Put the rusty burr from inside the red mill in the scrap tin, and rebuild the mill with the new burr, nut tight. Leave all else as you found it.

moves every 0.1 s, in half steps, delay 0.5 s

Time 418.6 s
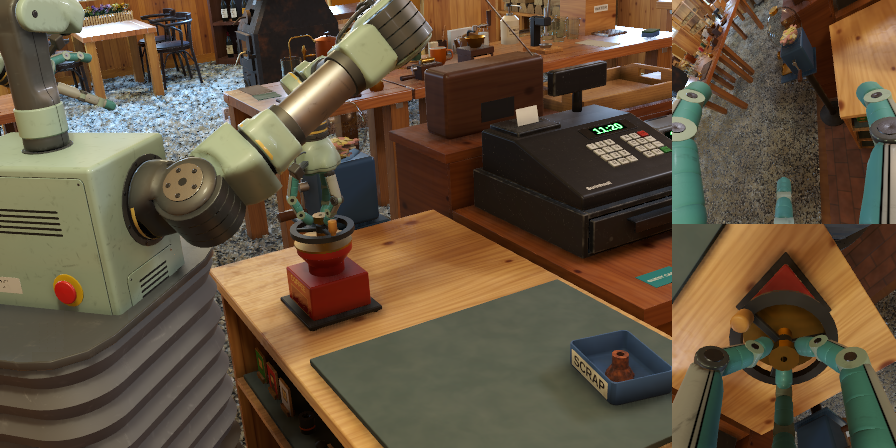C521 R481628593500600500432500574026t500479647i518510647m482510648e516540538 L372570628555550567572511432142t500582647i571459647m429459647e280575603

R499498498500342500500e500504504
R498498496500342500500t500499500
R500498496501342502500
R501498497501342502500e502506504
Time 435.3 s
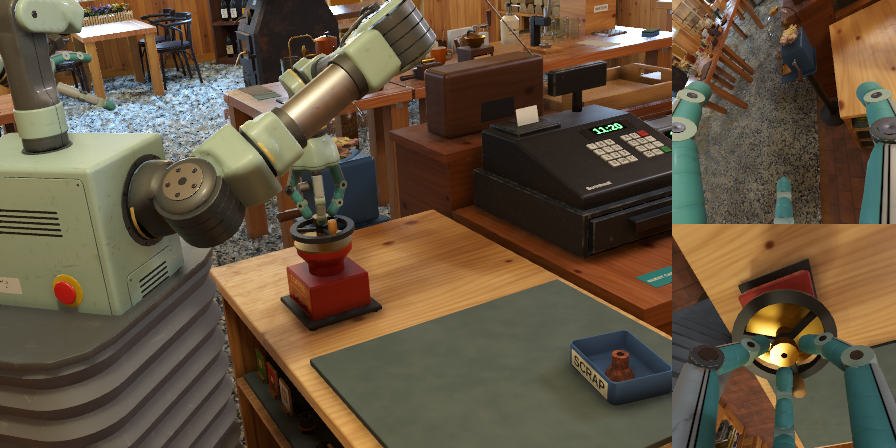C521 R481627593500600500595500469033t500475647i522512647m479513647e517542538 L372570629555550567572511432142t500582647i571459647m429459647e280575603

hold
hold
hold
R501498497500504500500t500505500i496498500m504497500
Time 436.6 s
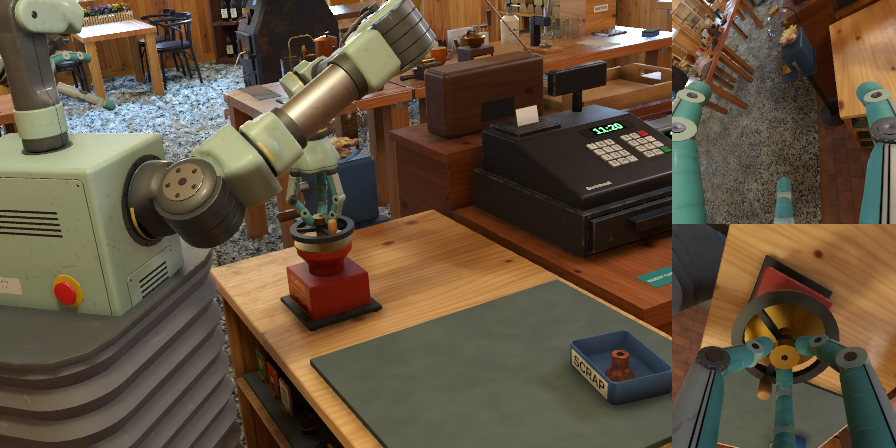C521 R480628592500600500594500535026t500479647i518510648m482511648e517542538 L372570628555550567572511432142t500582647i571459647m429459647e280575603

R501496497502658499500
R501496497500660500500i487495494e502504504
R501498497500660500500i488495494m511492494
R501498497500658500500i487494494
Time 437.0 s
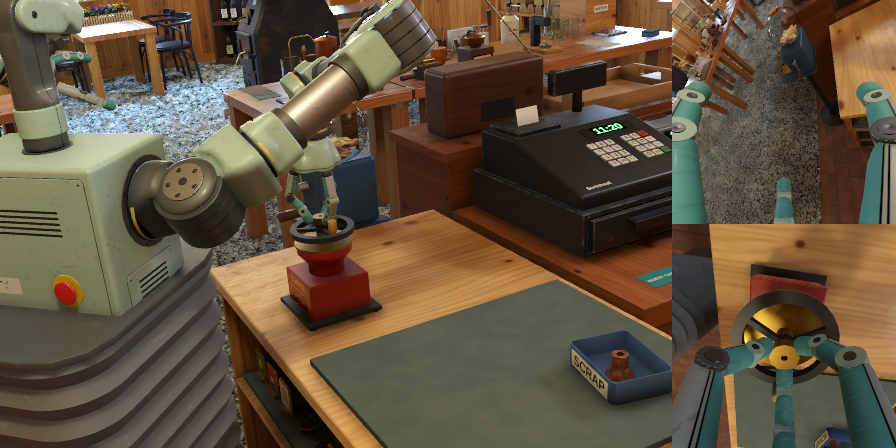C521 R481628592500600499600500496023t500480646i517509646m484510647e517542538 L372570629555550567572511432142t500582647i571459647m429459647e280575603

R501498497500640500500t500511495m513491493e500504504
R501496497500614500500
R501498497500576500500i486493493
hold
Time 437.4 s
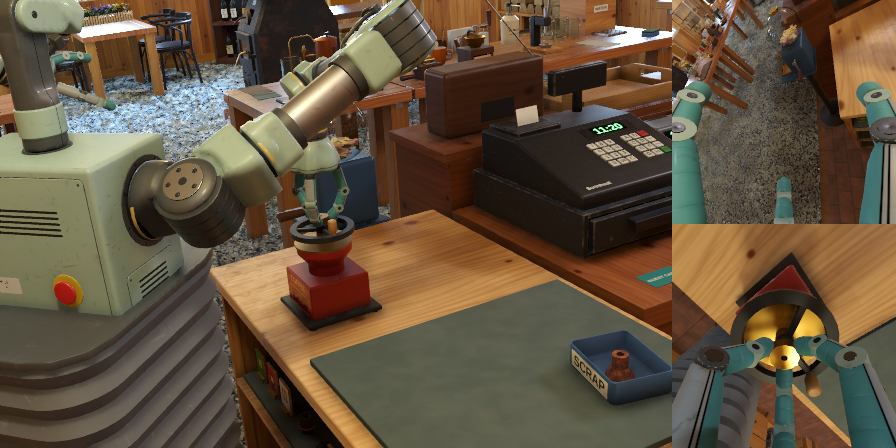C521 R480628593500600500566500425023t500480647i517509646m483510647e518543538 L372570629555550567572511432142t500582647i571459647m429459647e280575603

hold
Rt500511495m514490492
hold
hold
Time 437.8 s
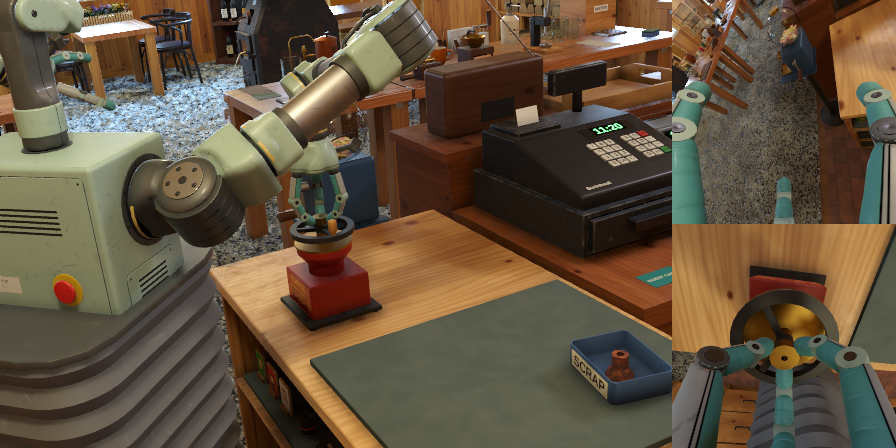C521 R481628593500600500496500400023t500480646i517509646m483510647e518543538 L372570628555550567572511432142t500582647i571459647m429459647e280575603

R500496496500512500500t500513494i483492491m516489490
R500496496500528500500t500519491i476488486m523485485
R500496496500554500500t500520490i475488485m524485484e500506504
R501496497500578500500
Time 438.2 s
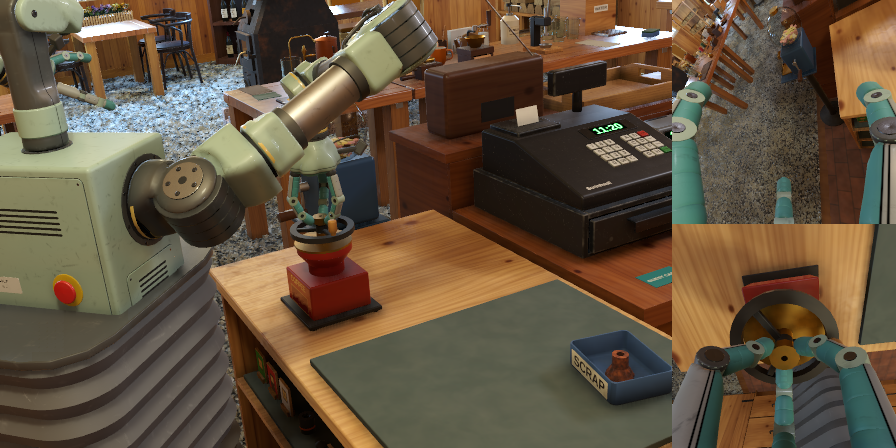C521 R481628593500600500478500402023t500480646i517509646m483510647e518543538 L372570628555550567572511432142t500582647i571459647m429459647e280575603

R498496496500596500500i476487485
R498496496500606500500
R498496496500610500500e500504504
R499496498500612500500t500522488i472489482m525481481
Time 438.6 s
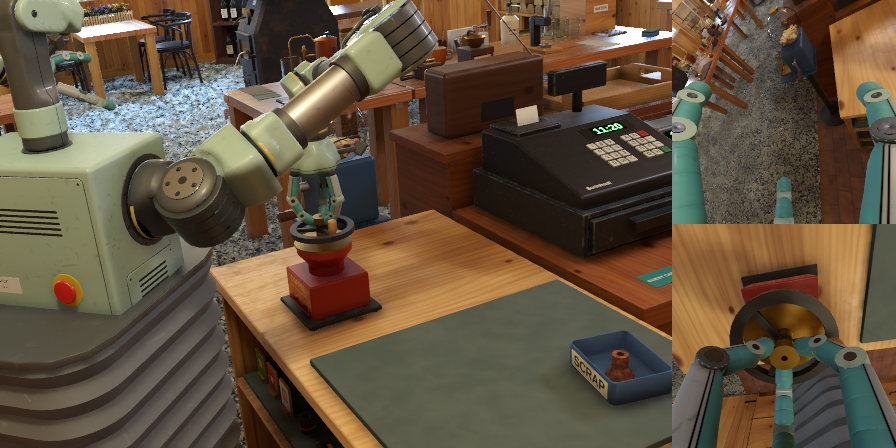C521 R481628593500600500473500404023t500480646i517509646m483509646e518543538 L372570629555550567572511432142t500582647i571459647m429459647e280575603

R499496498500612500500t500519490i473493485m521480484
R501496497500610500500t500521488i469494482m521477482
R498496496500598500500t500522488i467495481m521475481e500504504
R498496496500580500500i467497482m520473481
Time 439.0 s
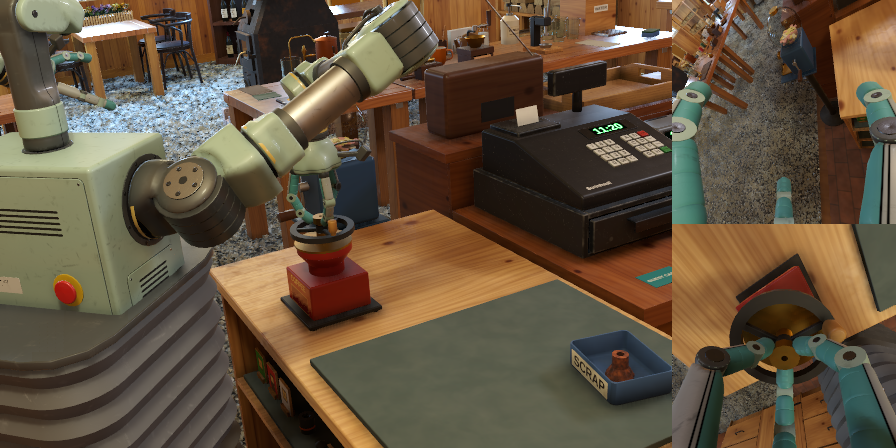C521 R481628593500600500429500429022t500481646i518506646m485512646e518543538 L372570628555550567572511432142t500582647i571459647m429459647e280575603

R498494496500554500500i467499482m519471481
Ri467500482m519470480
Ri466502482m518468480
R497494499
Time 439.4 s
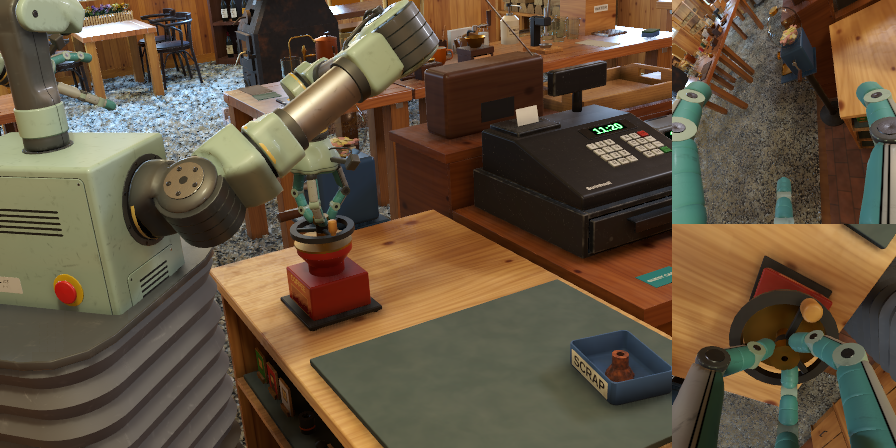C521 R481628593500600500402500479022t500482646i519502645m488515646e518543538 L372570628555550567572511432142t500582647i571459647m429459647e280575603

Ri466505483m516466480
hold
Rt501516492i472503487m514472485
Rt500506498i492499497m506492497
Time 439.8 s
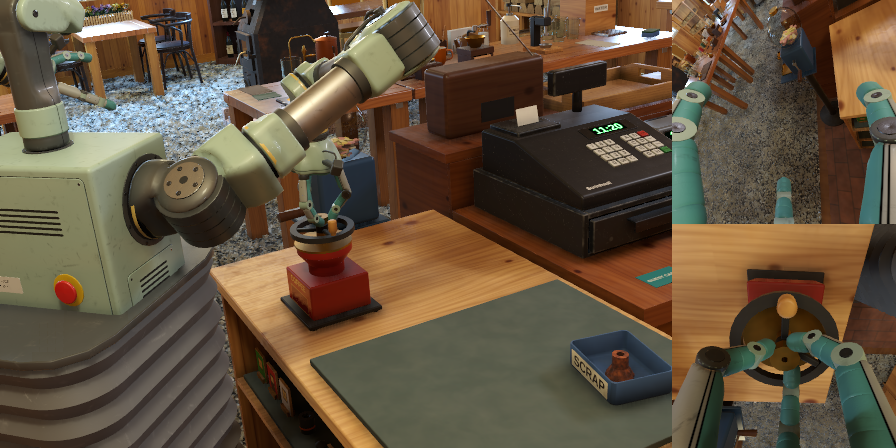C521 R481628592500600500400500506022t500482646i519501645m489516645e518544538 L372570628555550567572511432142t500582647i571459647m429459647e280575603

R497490499t500499500i501500500m499500500
R497476499t500498500i501502500m498501500
R497456495t500497499i502503500m496501500
R500426482506502499500t500497499i502503500m496502500
R503404462512500496500t500488500i509511500m487503500e502458436
R506402426515500494500t500480501i515516501m479505501e514462404
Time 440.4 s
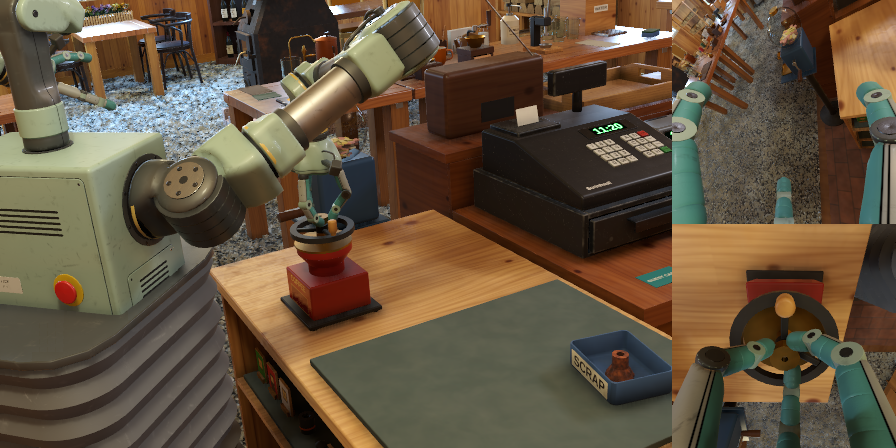C521 R481628593500600500400500508024t500481646i521500645m489517646e518544538 L372570628555550567572511432142t500582647i571459647m429459647e280575603

R507414394512500493500t500477501i518518501m476506501e522472384
R510438370501500497500e527490381
R511460360490500503500i508508500m490502500
R512480365485500506500i503504500
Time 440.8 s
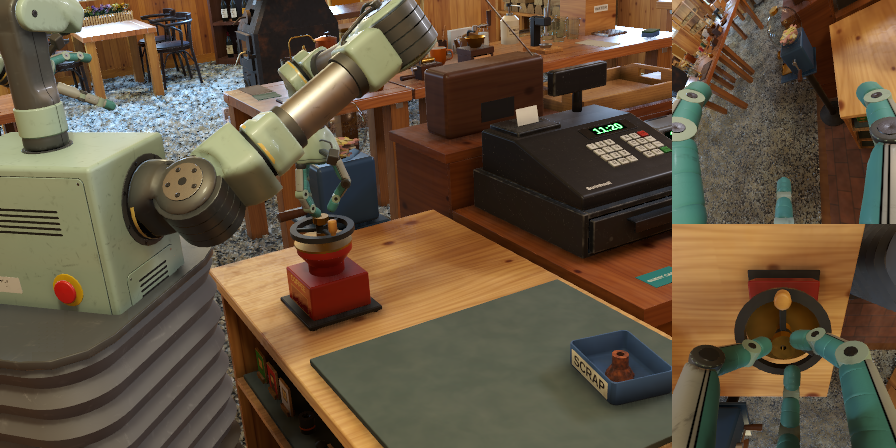C521 R480621592500600501400500509031t500477646i523503646m485519646e518541536 L372570629555550567572511432142t500582647i571459647m429459647e280575603

R509490377488500507500
R507496403
R504498427
R501498456
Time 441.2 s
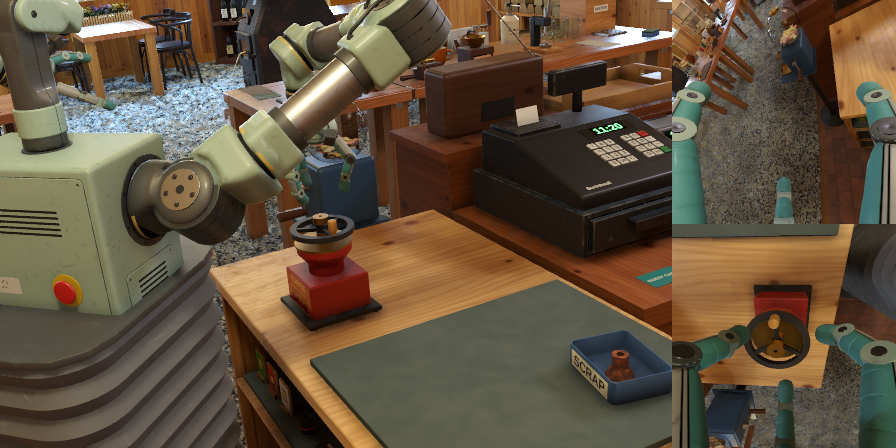C521 R482609577503600507400502509075t500453647i540521647m462524647e521536520 L372570628555550567572511432142t500582647i571459647m429459647e280575603

R499498478497500499500
R500498491
hold
hold
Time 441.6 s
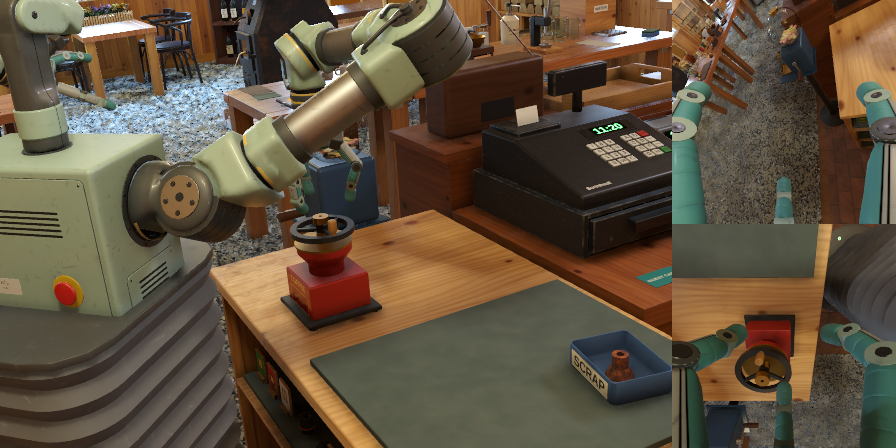C521 R483607559500600501400500509079t500452647i542524647m459524647e525539504 L372570628555550567572511432142t500582647i571459647m429459647e281575603

hold
hold
hold
hold
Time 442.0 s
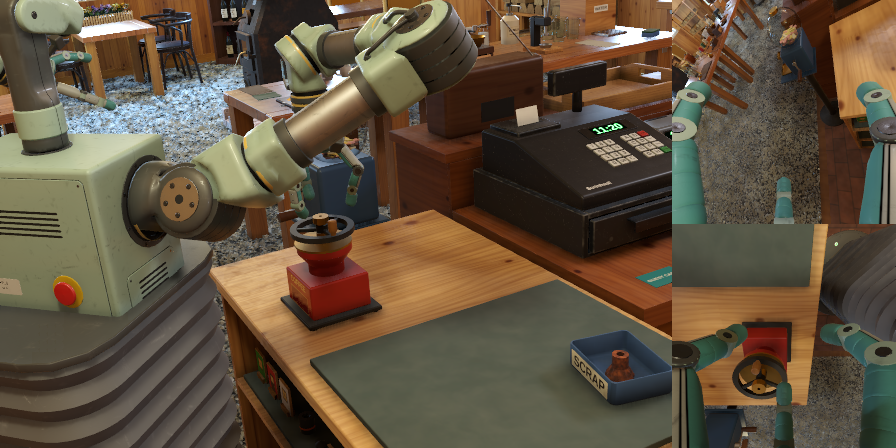C521 R484607555500600500400500509079t500452647i542524647m459524647e526540499 L372570628555550567572511432142t500582647i571459647m429459647e281575603

hold
hold
hold
hold
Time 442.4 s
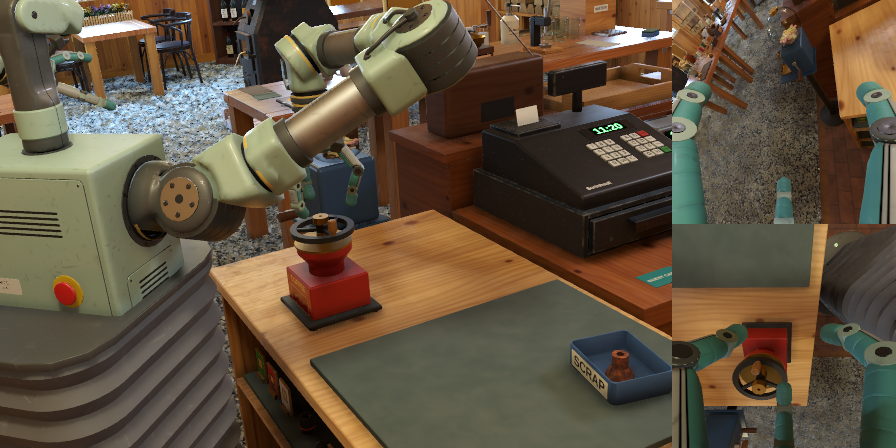C521 R484607555500600500400500509079t500452647i542524647m459524647e526540499 L372570628555550567572511432142t500582647i571459647m429459647e281575603

hold
hold
hold
hold
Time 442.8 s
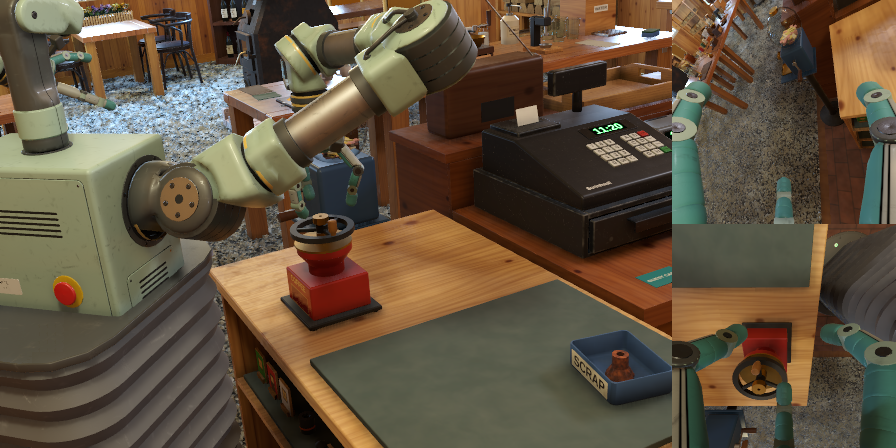C521 R484607555500600500400500509079t500452647i542524647m459524647e526540499 L372570628555550567572511432142t500582647i571459647m429459647e281575603

done
